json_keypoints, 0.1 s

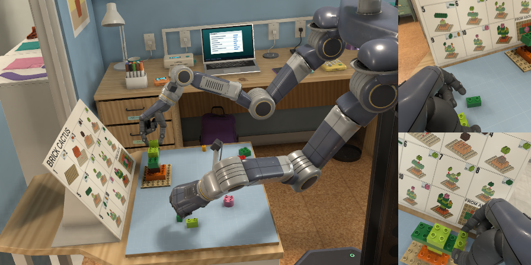R 687 -48 956, -1 38 -92, 100 0 -1, 16, tips 15 25 124, 15 66 125, 7 45 63, -10 43 56, -22 42 51. L 574 249 906, -1 -52 -85, -100 3 0, 36, tips 15 -11 124, 15 -82 126, 6 -43 74, -10 -40 66, -22 -39 60. Base. Camera 518 1197 1606, 1 -89 -45, -100 3 -8
{"right": {"points": [688.1, -94.4, 1066.5, 669.6, -48.3, 955.8, 705.3, -48.5, 955.5], "thumb": [15.3, 24.7, 124.3], "index": [15.0, 66.3, 125.5], "middle": [6.8, 44.5, 62.9], "ring": [-9.8, 43.1, 55.9], "little": [-21.8, 41.5, 50.6]}, "left": {"points": [576.0, 312.2, 1008.6, 546.1, 250.1, 906.4, 602.4, 248.3, 906.5], "thumb": [15.0, -11.1, 124.2], "index": [15.0, -81.6, 125.6], "middle": [6.4, -43.3, 74.3], "ring": [-9.9, -40.0, 65.7], "little": [-21.6, -38.8, 59.7]}, "base": [0.0, 0.0, 0.000]}

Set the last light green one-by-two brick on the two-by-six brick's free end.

{"right": {"points": [688.2, -94.5, 1066.4, 677.4, -48.4, 955.7, 697.7, -48.5, 955.6], "thumb": [15.9, 36.5, 121.5], "index": [17.1, 54.7, 122.5], "ring": [-9.9, 43.3, 55.9], "little": [-21.4, 41.6, 50.5]}, "left": {"points": [566.4, 328.6, 994.9, 540.8, 259.5, 896.1, 597.1, 261.6, 896.1], "thumb": [15.0, -11.3, 124.2], "index": [15.1, -81.8, 125.6], "middle": [6.5, -43.3, 74.5], "ring": [-10.0, -40.0, 65.4], "little": [-21.4, -38.8, 59.6]}, "base": [0.1, 0.0, 0.000]}
